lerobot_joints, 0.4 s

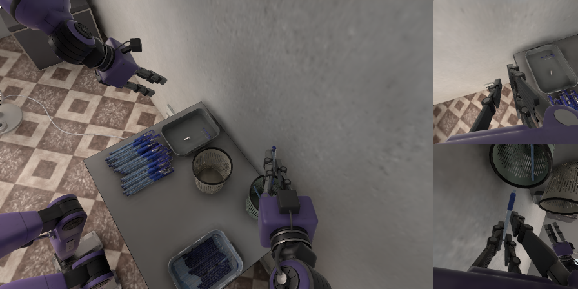R joints 33 72 1 111 -73 36 128, 632 -215 843, 57 72 -39, -81 56 -16, 9. L joints 111 90 -105 138 -154 57 96, 553 211 744, 60 -6 -80, -9 -100 0, 20. Torso joints 281. Camera 372 -296 1347, 33 34 -88, 82 -57 8
{"right_j1.pos": 32.9, "right_j2.pos": 71.6, "right_j3.pos": 0.8, "right_j4.pos": 111.0, "right_j5.pos": -72.7, "right_j6.pos": 35.6, "right_j7.pos": 127.7, "right_grip.pos": 7, "left_j1.pos": 111.2, "left_j2.pos": 90.0, "left_j3.pos": -104.8, "left_j4.pos": 138.0, "left_j5.pos": -154.2, "left_j6.pos": 57.0, "left_j7.pos": 95.6, "left_grip.pos": 16, "t1.pos": 280.7}

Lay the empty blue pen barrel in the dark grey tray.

{"right_j1.pos": 41.9, "right_j2.pos": 74.6, "right_j3.pos": -8.6, "right_j4.pos": 112.8, "right_j5.pos": -80.9, "right_j6.pos": 37.5, "right_j7.pos": 127.3, "right_grip.pos": 0, "left_j1.pos": 111.2, "left_j2.pos": 89.9, "left_j3.pos": -104.8, "left_j4.pos": 138.0, "left_j5.pos": -154.1, "left_j6.pos": 57.1, "left_j7.pos": 95.7, "left_grip.pos": 16, "t1.pos": 280.7}
